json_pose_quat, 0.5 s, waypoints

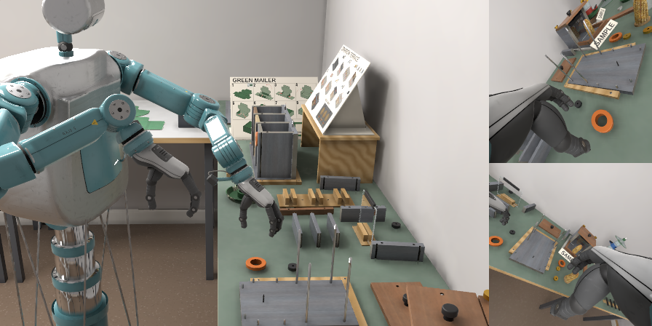R 459 -311 303, 0 -1 -100, 100 0 0, 71, tips 15 4 124, 24 89 125, 7 90 125. L 573 12 106, 0 0 -100, -98 20 0, 70, tips 15 -4 124, 23 -89 126, 7 -89 125. Base. Camera 851 -1237 788, -23 90 -36, 97 25 2
{"right": {"position": [0.459, -0.311, 0.303], "rotation": [0.003, 0.707, 0.707, -0.001], "gripper": 0.071, "thumb": [0.015, 0.004, 0.124], "index": [0.024, 0.089, 0.125], "middle": [0.007, 0.090, 0.125]}, "left": {"position": [0.573, 0.012, 0.106], "rotation": [0.002, 0.633, -0.774, -0.002], "gripper": 0.070, "thumb": [0.015, -0.004, 0.124], "index": [0.023, -0.089, 0.126], "middle": [0.007, -0.089, 0.125]}, "base": [0.000, 0.000, 0.000]}

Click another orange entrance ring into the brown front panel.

{"right": {"gripper": 0.070, "index": [0.024, 0.090, 0.125]}, "left": {"position": [0.572, -0.017, 0.090], "rotation": [0.001, 0.631, -0.776, 0.001], "thumb": [0.015, -0.005, 0.124], "index": [0.023, -0.089, 0.125], "middle": [0.007, -0.090, 0.125]}, "base": [0.000, 0.001, 0.000]}
